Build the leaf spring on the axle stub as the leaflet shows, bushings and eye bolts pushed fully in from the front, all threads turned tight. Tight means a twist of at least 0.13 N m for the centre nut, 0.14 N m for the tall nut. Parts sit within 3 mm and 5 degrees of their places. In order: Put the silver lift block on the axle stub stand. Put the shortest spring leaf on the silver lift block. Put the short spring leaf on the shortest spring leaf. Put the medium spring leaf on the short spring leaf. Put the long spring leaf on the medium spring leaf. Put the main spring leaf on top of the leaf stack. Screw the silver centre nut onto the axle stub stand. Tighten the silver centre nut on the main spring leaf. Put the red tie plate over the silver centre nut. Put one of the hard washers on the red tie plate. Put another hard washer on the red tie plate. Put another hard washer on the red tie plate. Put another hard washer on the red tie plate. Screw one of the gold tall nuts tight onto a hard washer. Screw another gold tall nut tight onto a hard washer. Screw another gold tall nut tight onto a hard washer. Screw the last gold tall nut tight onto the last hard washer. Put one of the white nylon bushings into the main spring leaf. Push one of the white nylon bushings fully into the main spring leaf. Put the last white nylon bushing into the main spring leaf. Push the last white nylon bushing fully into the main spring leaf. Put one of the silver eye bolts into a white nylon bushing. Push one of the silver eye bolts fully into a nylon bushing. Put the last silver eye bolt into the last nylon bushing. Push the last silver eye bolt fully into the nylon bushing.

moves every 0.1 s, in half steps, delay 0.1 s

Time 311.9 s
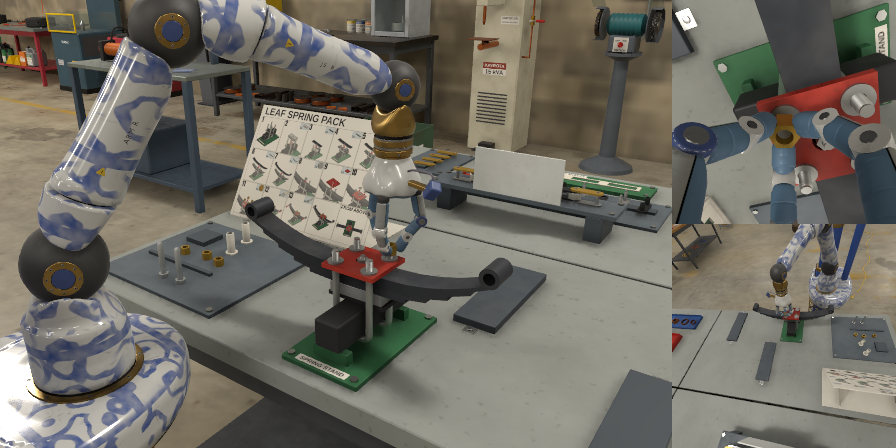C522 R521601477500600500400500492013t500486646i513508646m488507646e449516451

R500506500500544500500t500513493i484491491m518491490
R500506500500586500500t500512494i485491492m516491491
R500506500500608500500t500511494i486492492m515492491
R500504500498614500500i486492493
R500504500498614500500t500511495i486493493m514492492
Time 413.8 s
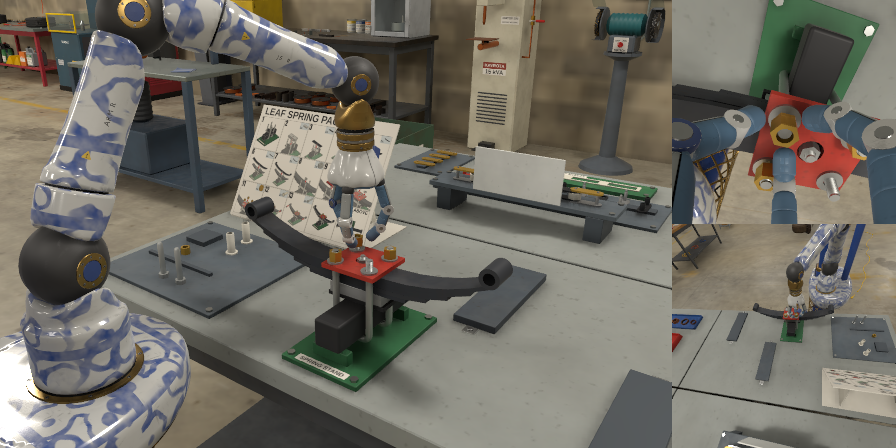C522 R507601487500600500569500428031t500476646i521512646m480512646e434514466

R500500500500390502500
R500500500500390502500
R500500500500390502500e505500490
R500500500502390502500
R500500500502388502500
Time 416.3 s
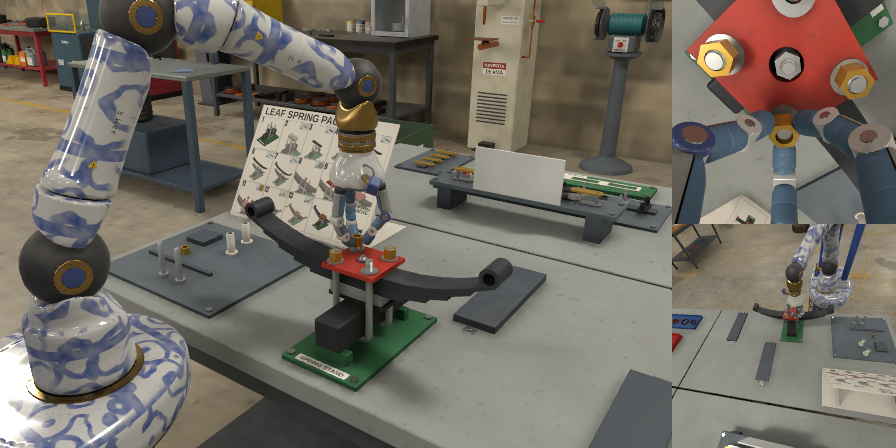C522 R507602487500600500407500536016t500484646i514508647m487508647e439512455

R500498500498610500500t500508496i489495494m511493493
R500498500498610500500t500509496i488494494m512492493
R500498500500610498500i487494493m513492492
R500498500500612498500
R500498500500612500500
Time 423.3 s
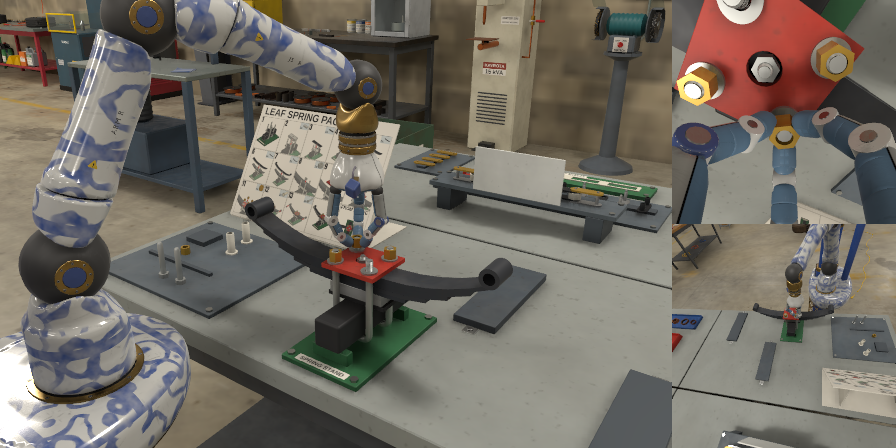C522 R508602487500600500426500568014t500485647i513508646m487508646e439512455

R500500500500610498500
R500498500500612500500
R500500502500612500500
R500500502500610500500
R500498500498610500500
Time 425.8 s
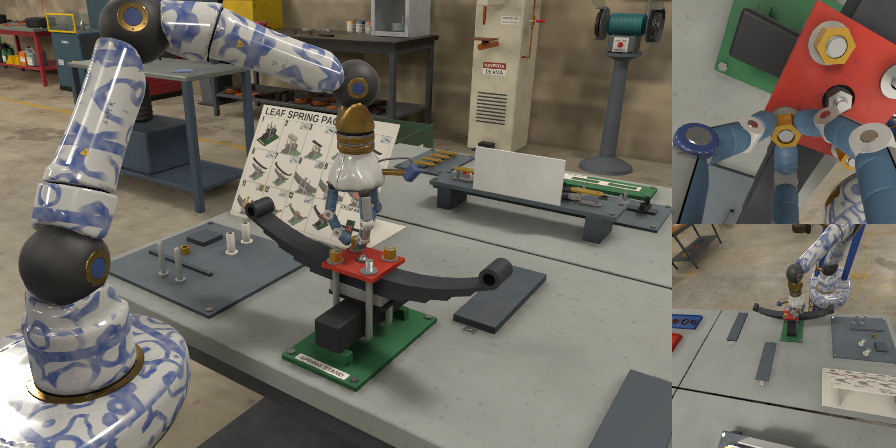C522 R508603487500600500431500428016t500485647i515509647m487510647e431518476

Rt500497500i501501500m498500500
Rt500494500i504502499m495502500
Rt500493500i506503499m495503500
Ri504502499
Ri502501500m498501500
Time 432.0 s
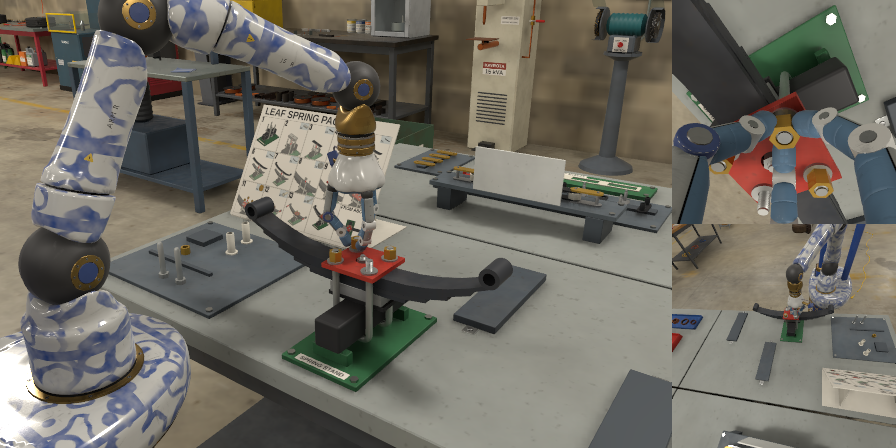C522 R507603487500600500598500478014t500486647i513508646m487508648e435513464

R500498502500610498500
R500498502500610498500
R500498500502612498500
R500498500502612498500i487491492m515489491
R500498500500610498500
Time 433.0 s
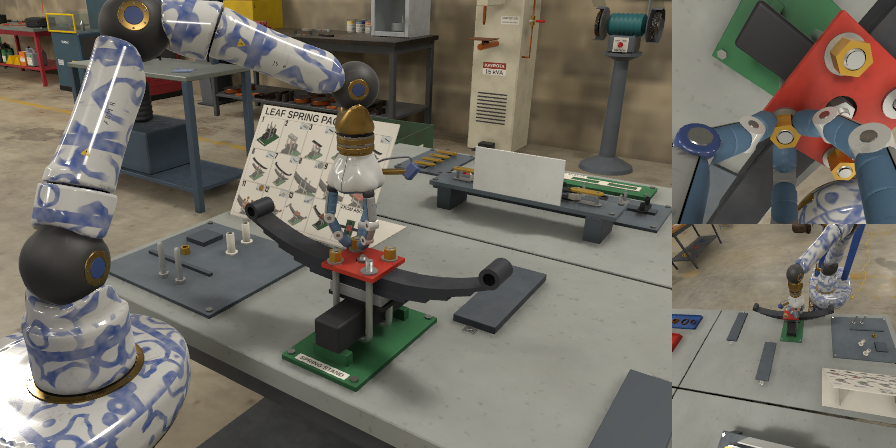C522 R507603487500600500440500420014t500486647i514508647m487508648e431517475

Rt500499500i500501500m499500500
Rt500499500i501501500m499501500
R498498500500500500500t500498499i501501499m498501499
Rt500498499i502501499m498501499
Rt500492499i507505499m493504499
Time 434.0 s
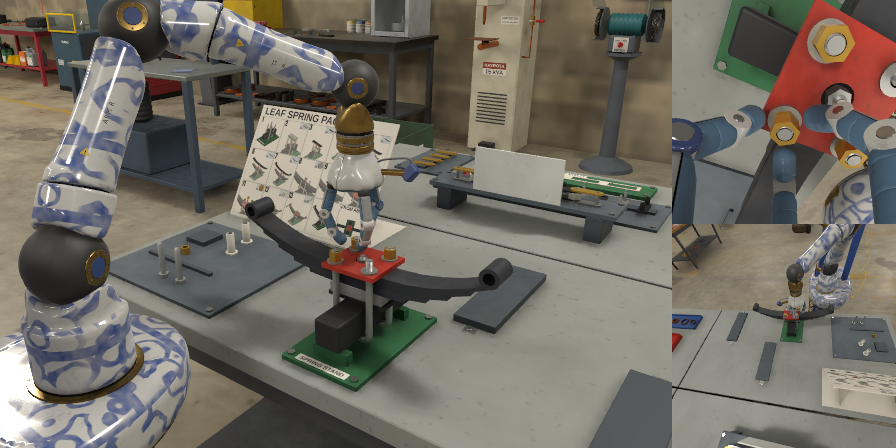C522 R507603487500600500432500426032t500476647i521512646m479512647e431517476

R502500500500402502500
R502500500500390502500
R500500498500390500500
R498500498500390500500
R500500498500390502500
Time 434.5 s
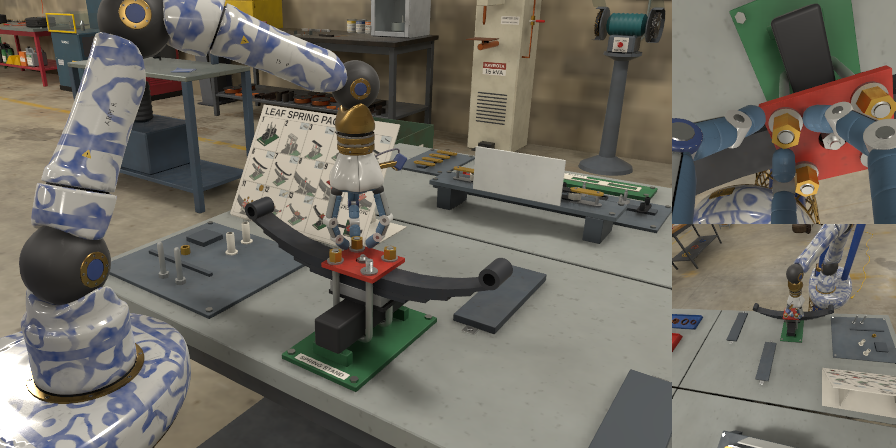C522 R507603487500600500515500401032t500476647i521512646m479512647e433515470

R502500500500390502500e507498487
R500500500500390502500
R498500500500388500500
R500500500500388500500
R500500500500390502500
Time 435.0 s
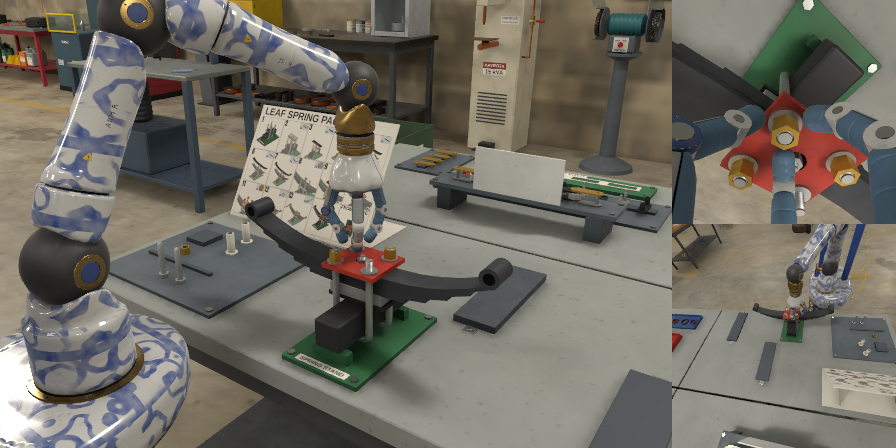C522 R507603487500600500592500461032t500476647i521512646m479512647e435514465

R500500500500390502500
R500500500500390502500
R500500500500390502500
R500500500500390502500
R500500500502390502500
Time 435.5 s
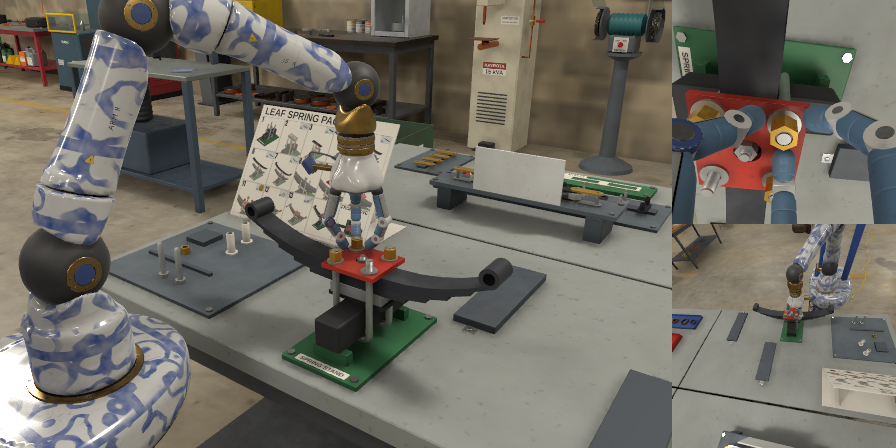C522 R507603487500600500583500556032t500476647i521512646m479512647e437513461

R500500500502388500500
R500500500500388500500
R500500500500390500500
R500500500500390502500
R500500500500390502500
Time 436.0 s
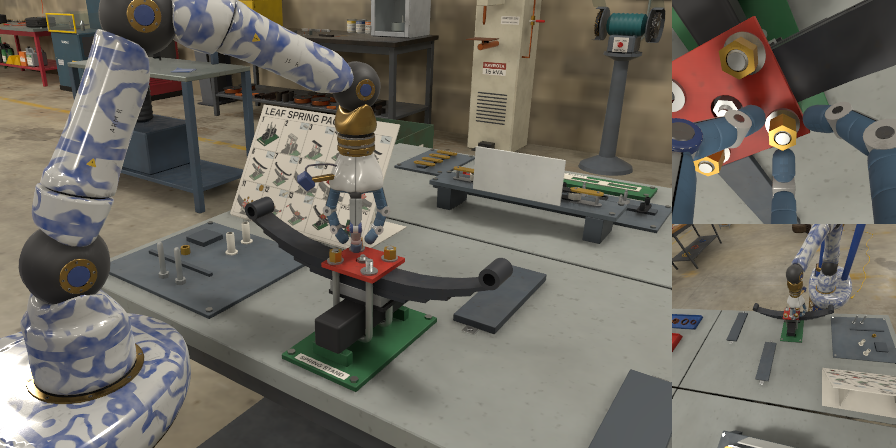C522 R507603487500600500497500600032t500476647i521512646m479512647e438512457

R500500500500390500500
R500500500500390500500
R500498498500388500500t500505500i497498501m505497500e502500496
R500500500502388502500
R500500502502414502500t500505500i496498500m505497499
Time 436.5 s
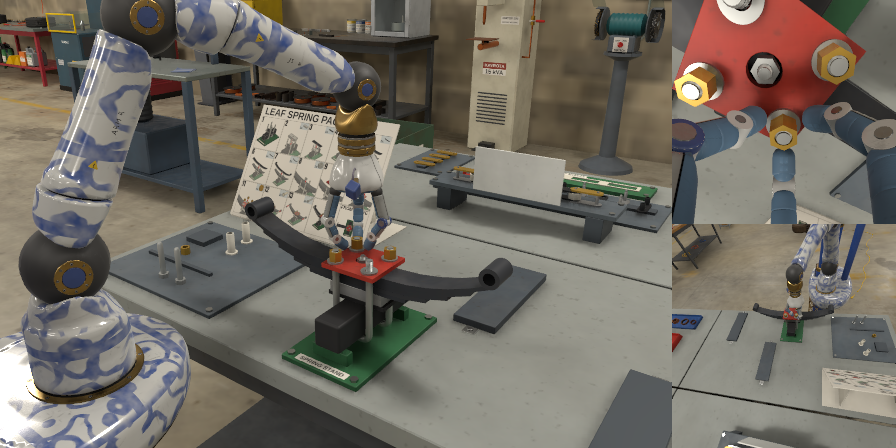C522 R507603487500600500414500550028t500479647i520511647m481511647e439512455

R500500498500456500500t500505500i495497500m506497500
Rt500505500i495497500m505497500
Rt500505500i495497500m505497500
Rt500500499i495497499m501500499
R500500500500524500500t500503499i498499499m503498499
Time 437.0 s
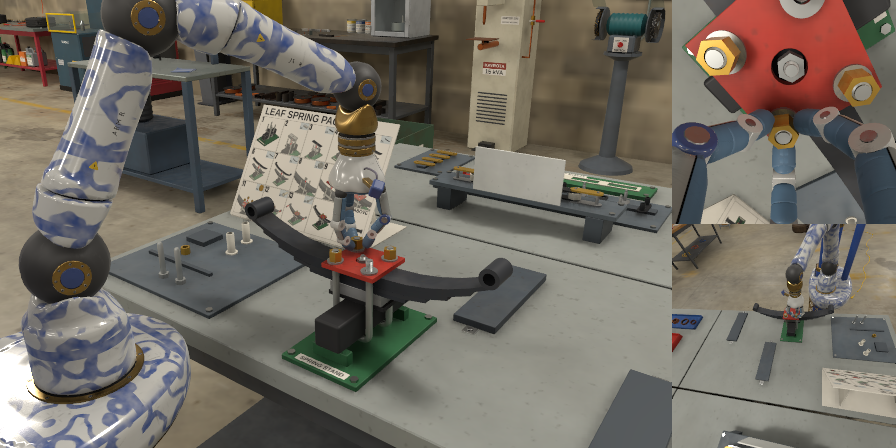C522 R507603487500600500403500523017t500484648i514508647m486508648e440512454

R500500500500564500500t500507496i493496496m509495495
R500500500500596500500t500511495i490495494m513492493
R500500500500606500500i489494494
R500498500498606498500t500511496i488494494m513491493
R500498500498606498500t500512495i487493493m514491492
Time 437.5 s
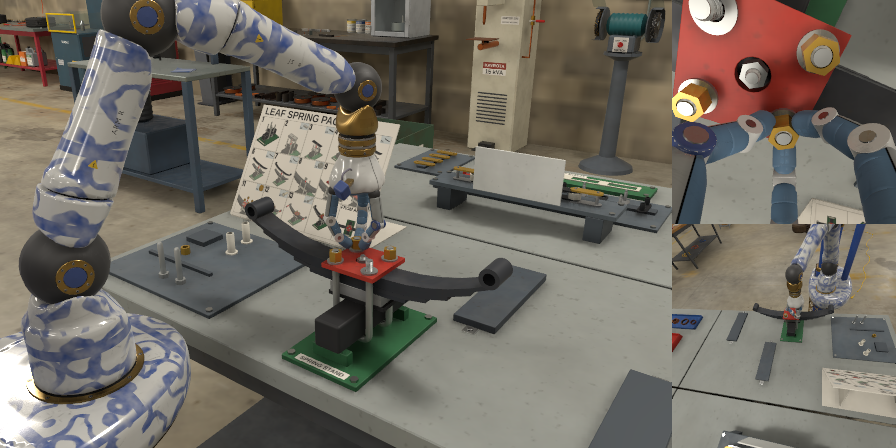C522 R507603487500600500439500579015t500484647i513507646m487508647e439512456

R500498500500606500500i486492492m515490491
R500498500500606500500
R500498500500606500500
R498498500500606498500
R500498500500606498500
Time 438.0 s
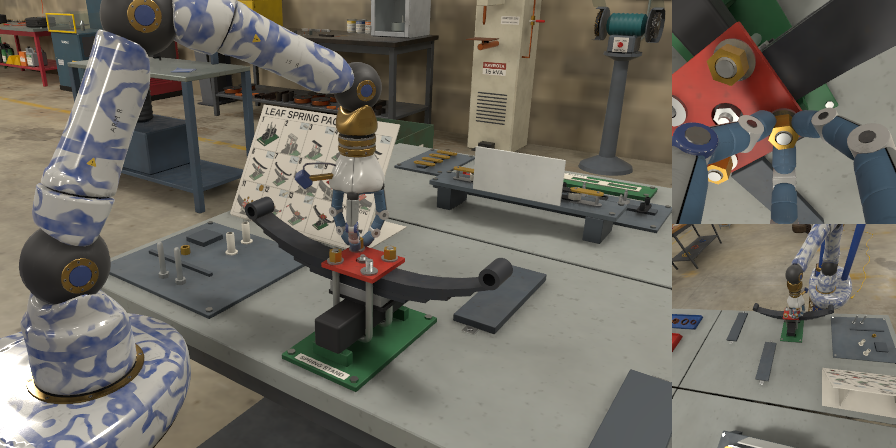C522 R507603487500600500531500595014t500485647i513507646m487508647e438513458

R500498500500606500500
R500498500500606500500
R500498500500606500500
R498498502500606498500
R498498502500606498500
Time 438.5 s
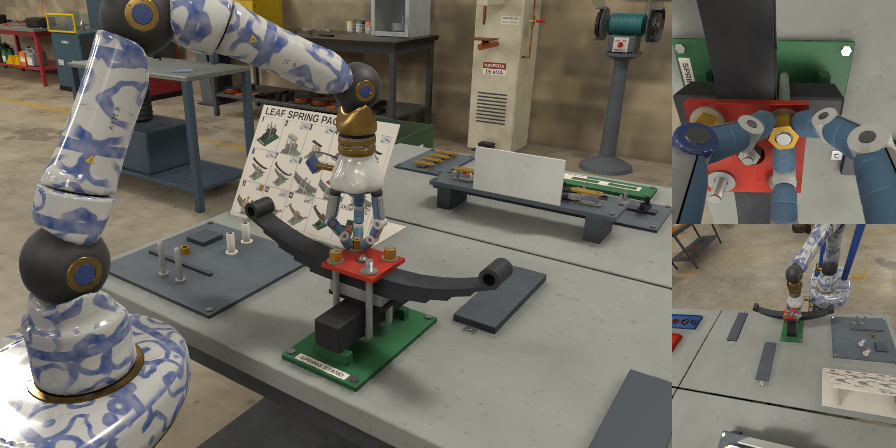C522 R508603487500600500596500529014t500485647i513508646m487508647e437513461

R500496500500606498500
R500496500500606500500
R500496502500606500500e492504523
R498496502500606498500
R498496502500584498500t500506497i493496496m508494496
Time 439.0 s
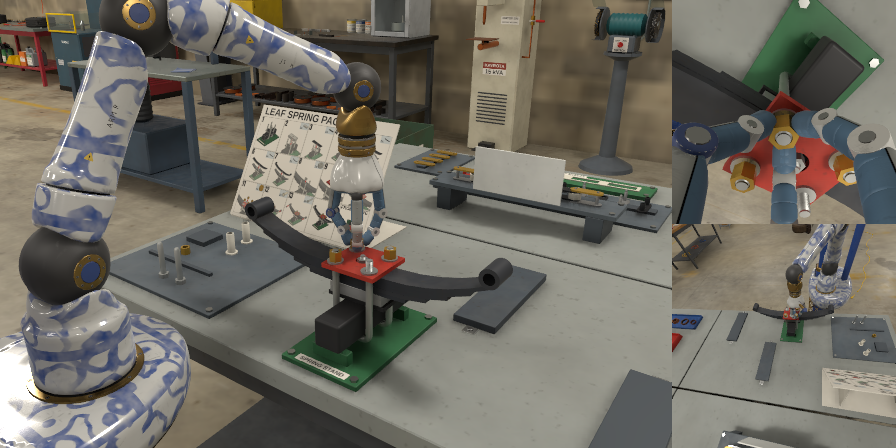C522 R508604487500600500578500438014t500485647i513508646m487508647e435514465

R500496500500544500500t500499500i500499500m500499500
Ri501500500m499500500
Rt500498500i501501500m499500499
Rt500498500i502501500m499500499
Rt500497499i502501499m498501499
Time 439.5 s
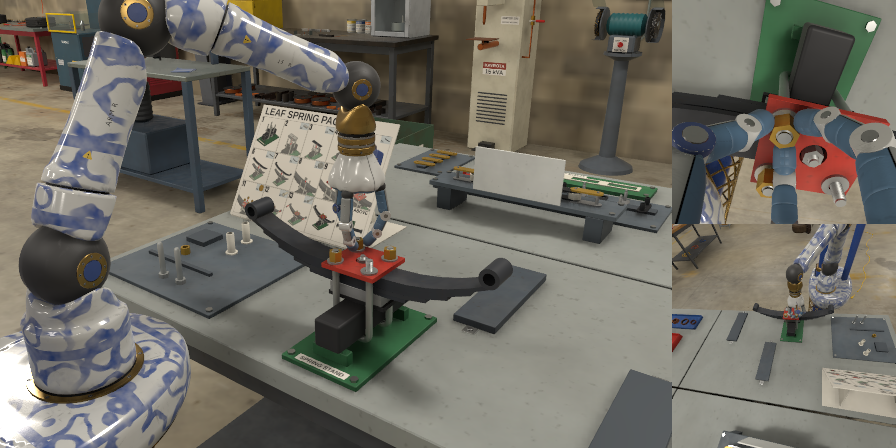C522 R507603487500600500557500418019t500483647i515509647m485509648e434514468

Rt500494500i506503500m493504500
Ri505503500m494503500
Rm496502500
hold
R500500500500478500500
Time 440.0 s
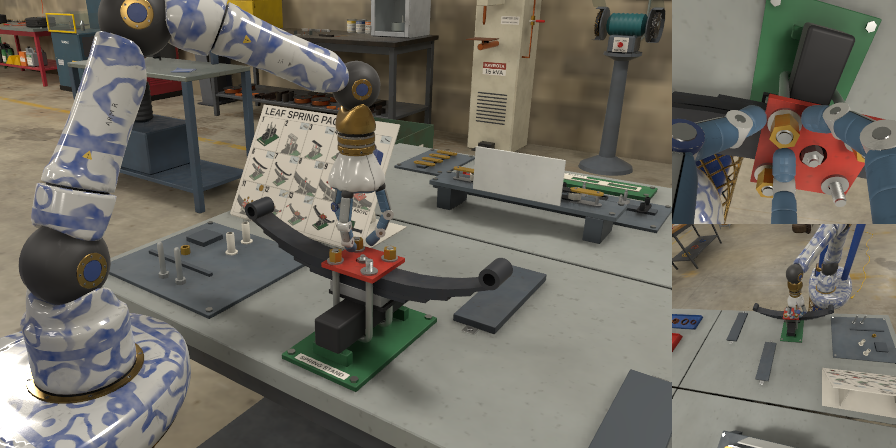C522 R507603487500600500558500418031t500477647i520512647m479512647e434514468

R500500500500442500500
R500500500500416500500
R498500500500406500500
R500500500500404502500
R500500498500404502500
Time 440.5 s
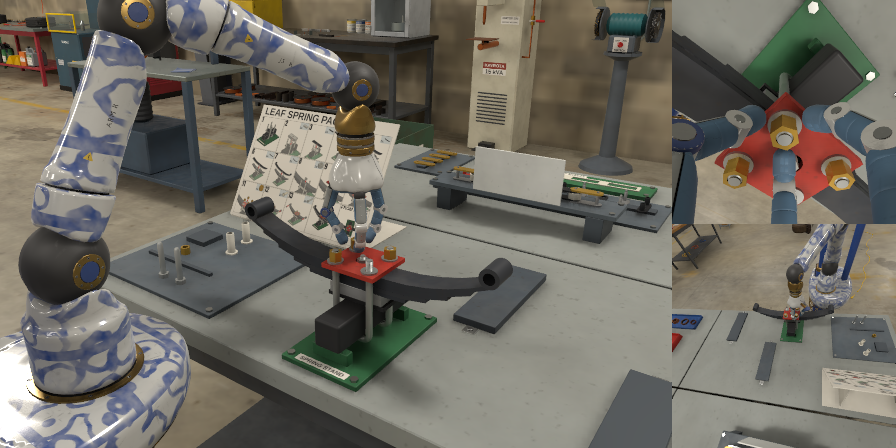C522 R507603487500600500594500467032t500477647i520512647m479512647e435513465

R500500500500424500500m501500500
R500498500500462500500
hold
hold
hold
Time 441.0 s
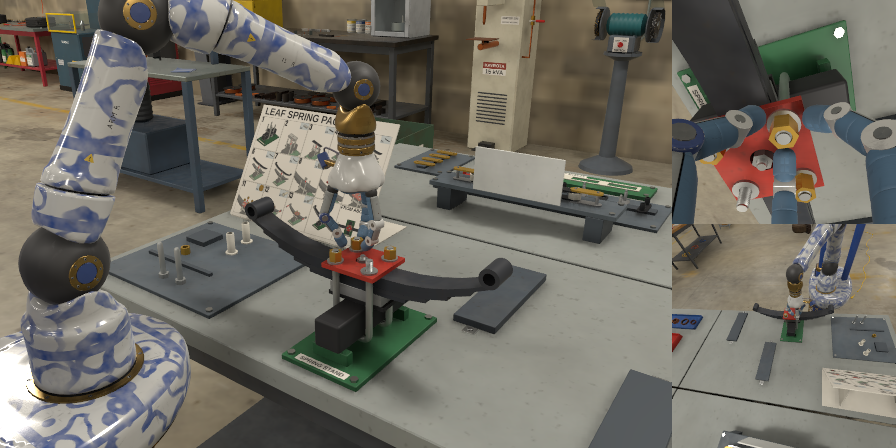C522 R507603487500600500600500509031t500477647i520512647m480512647e436513462

R500500500500482500500
R500500500500468500500
R500500498500474500500
hold
hold
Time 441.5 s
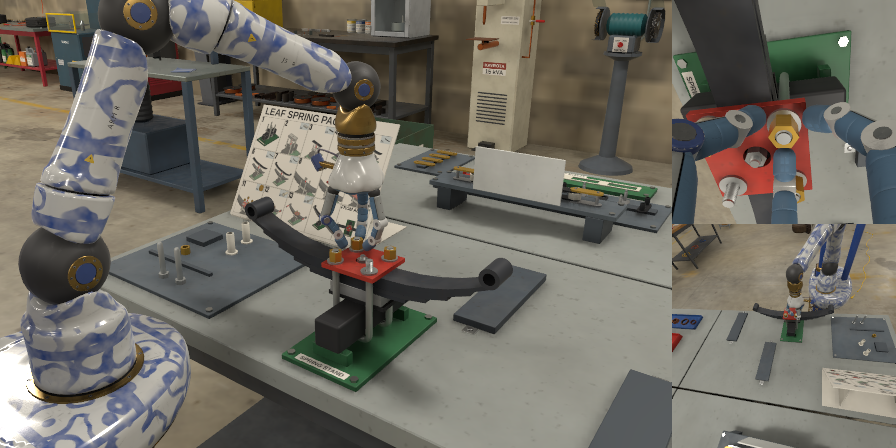C522 R507603487500600500597500525031t500477647i520512647m480512647e436513462

hold
Rt500506500i495497500m505497500
hold
Rt500506500i495497500m505496500
Rt500506500i495497500m505496500
Rt500506500i495497500m505497500
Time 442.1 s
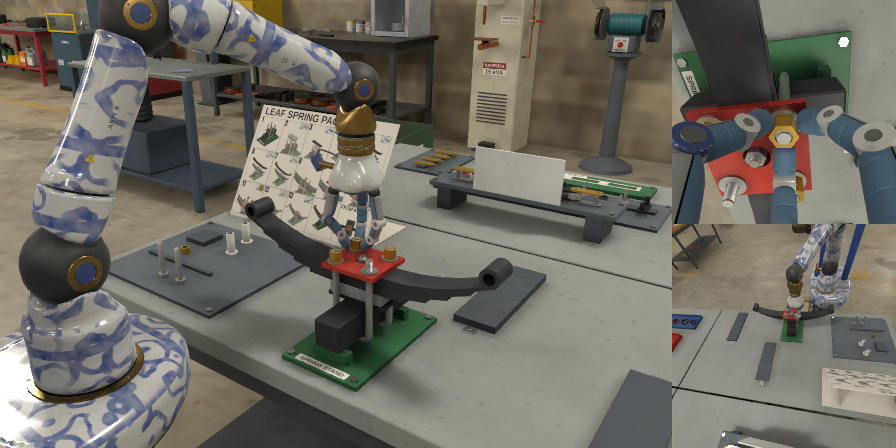C522 R507603487500600500597500525019t500483647i516509647m485509647e436513462

Rt500501499i495497499m501499499
Rt500509496i491495495m510494494
Rt500523486i474485480m528484479
Rt500530481i467481472m535480471
Rm534481472
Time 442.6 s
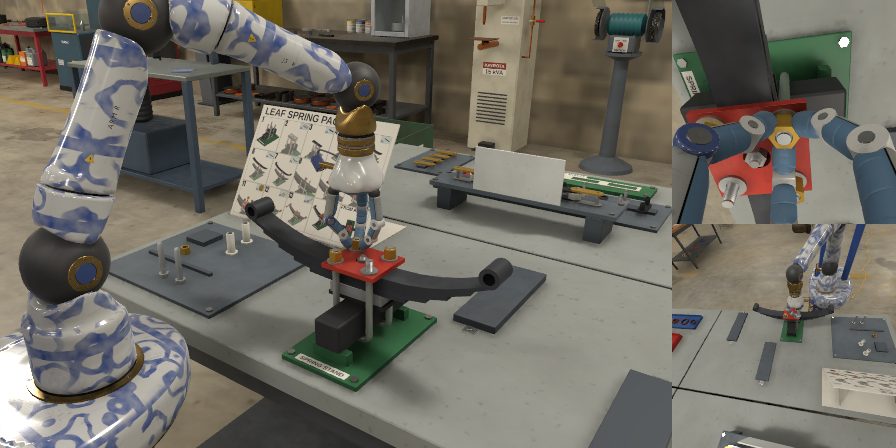C522 R507603487500600500597500525013t500486647i512507646m487508646e436513462

R500498500500516500500t500528482i469482474m533481473
R500498500500546500500
R500498500500566500500m532480473
R500496500500574498500t500529481i466481471m534479471
R500496500500570498500t500532477i463479466m537477465
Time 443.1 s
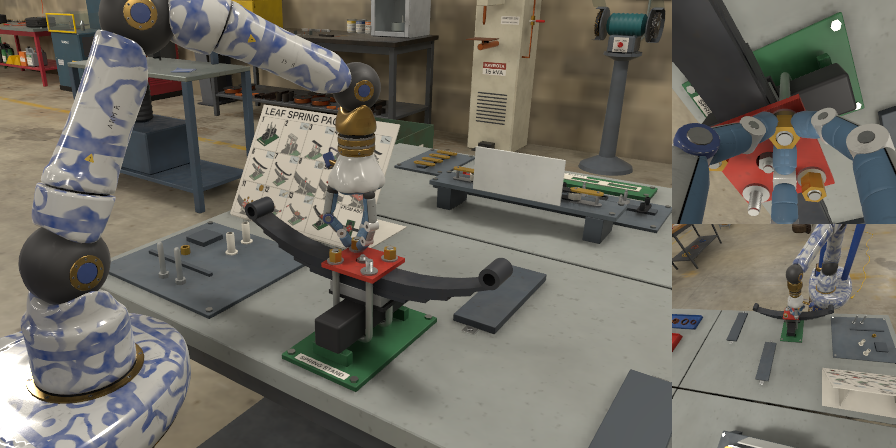C522 R507603487500600500600500491012t500487646i512507646m488508646e436513463

R500496500500558500500t500535473i461477460m540476459
R500496500500550500500t500534474i461477461m539476460
R500496500500548498500t500529480i466480469m535478469
R500496500500548498500t500527483i468482474m532480473
R500496500500548500500
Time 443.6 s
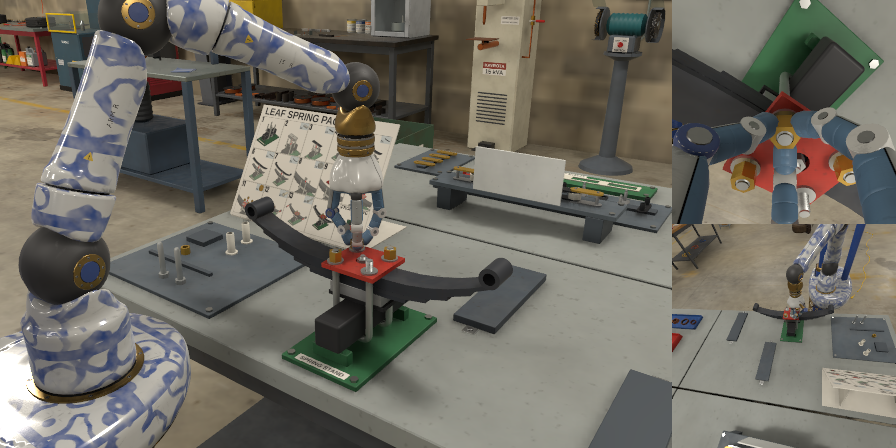C522 R507604487500600500582500443012t500487646i513507646m488508646e435513465

R500496500500548500500
R500496500500546500500
R500496500500546500500t500530479i463481467m534476468e493504513
R502496500500548498500t500533476i459480462m536474463
R502496500500548498500t500536472i456480456m537472458
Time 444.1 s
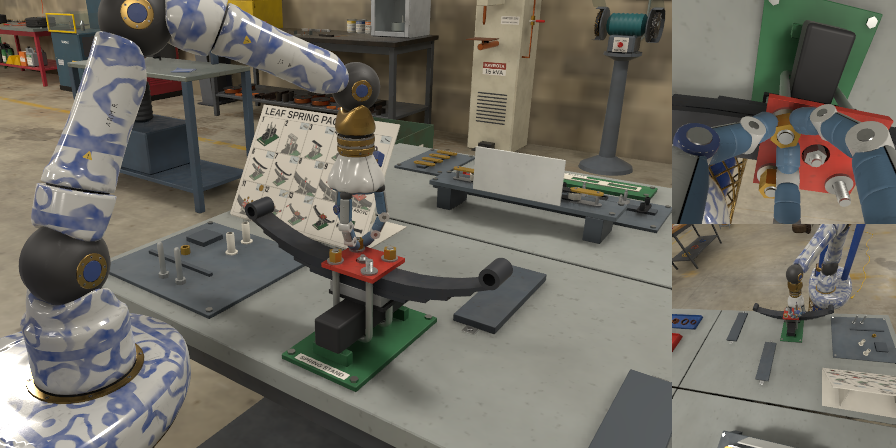C522 R507604487500600500551500414012t500487646i514505646m490510646e434514467

R502496500500548500500m537471458
R502496500500538500500i455482456m535470459
R504494500500520498500
R504494500
Rt501535473i453485456m533468460
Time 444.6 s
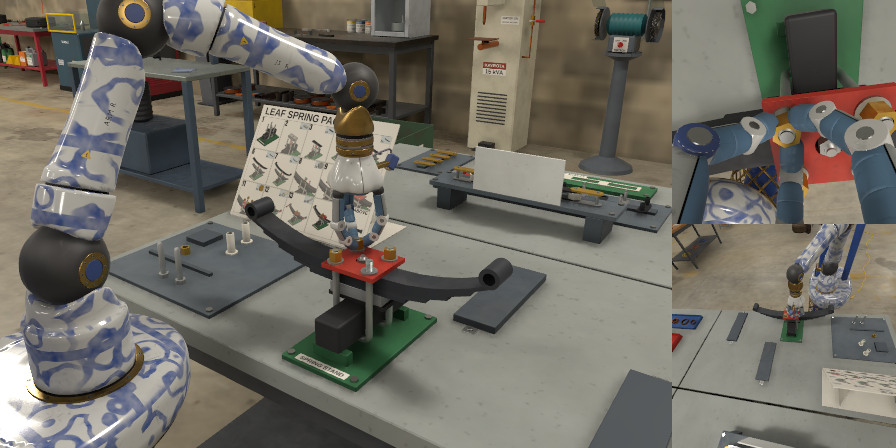C522 R507604487500600500523500403012t500487646i516503646m493511645e433515469

hold
R504494500500508500500t501535473m532467459
R504494500500524500500
R504494500500536500500t501535473i453486456m532466459
R504494500500538498500t501535473i452486455
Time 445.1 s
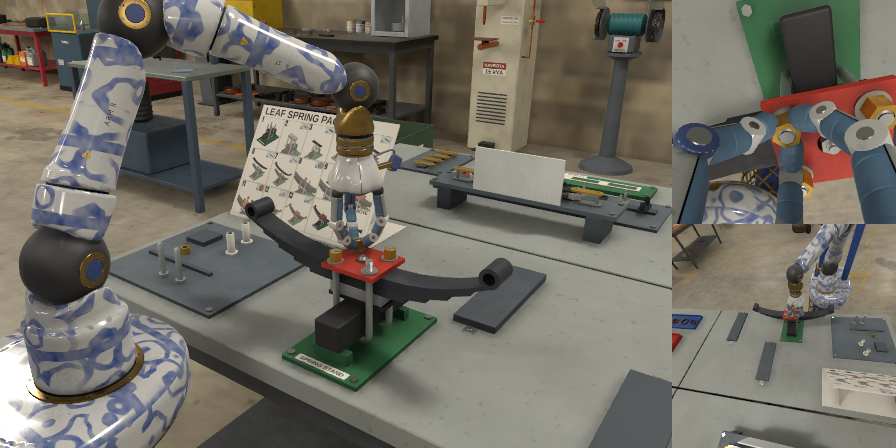C522 R507604487500600500513500401012t500487646i516503646m493511645e433515470

R504494500500530498500t501535473i452487455m531465459
R504494500500518500500t502535473
Rt502535473m531464458
Rt502535473i451488455m531463458
Rt502535473i451489455m530463458
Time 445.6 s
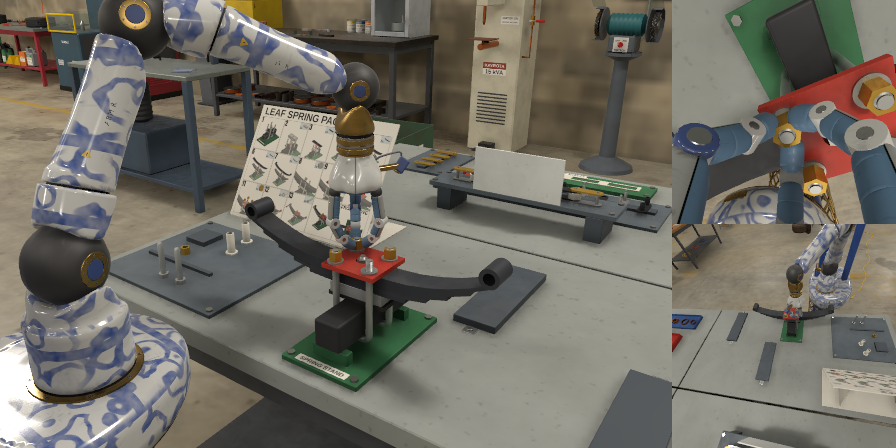C522 R507604487499600500496500400012t500487646i516503646m493511645e433515471

R504494498500494498500t501520488i468492479m523477478
R502494498500484498500t500501500i500499500m501500500
R502494498500476500500t500499500i501500500m499500500
R504494500498472500500t500499500i501500500m499501500
R502496500498456500500t500499499i501501499m499500499
